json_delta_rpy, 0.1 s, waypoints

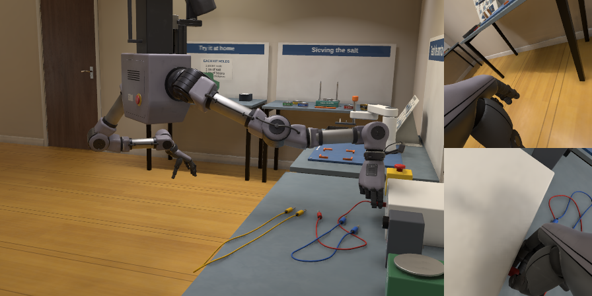R 452 -739 833, 36 19 -91, -73 -55 -41, 9, tips 12 35 124, 22 60 126, 5 58 125, -12 43 56, -28 40 51. L 298 334 688, 0 0 -100, -100 1 0, 96, tips 15 12 123, 26 -105 124, 5 -106 125, -16 -106 122, -40 -102 103. Base. Camera -750 -1718 1301, 52 83 -20, 85 -52 2

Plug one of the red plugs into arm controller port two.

{"right": {"position": {"x": 0.6, "y": -0.3, "z": -0.1}, "rotation": {"roll": -0.6, "pitch": -0.7, "yaw": -0.2}, "grip": 0.13, "thumb": {"thumb_x": 0.1, "thumb_y": -1.8, "thumb_z": -0.1}, "index": {"index_x": 0.1, "index_y": 2.3, "index_z": 0.0}, "middle": {"middle_x": 0.0, "middle_y": 2.8, "middle_z": 0.0}, "ring": {"ring_x": 0.2, "ring_y": 0.1, "ring_z": 0.0}, "little": {"little_x": 0.3, "little_y": -0.4, "little_z": -0.1}}, "left": {"position": {"x": 0.2, "y": 0.1, "z": 0.0}, "rotation": {"roll": 0.1, "pitch": 0.0, "yaw": 0.6}}, "base": {"forward": -0.3, "left": 0.0, "turn_left": 0.0}}
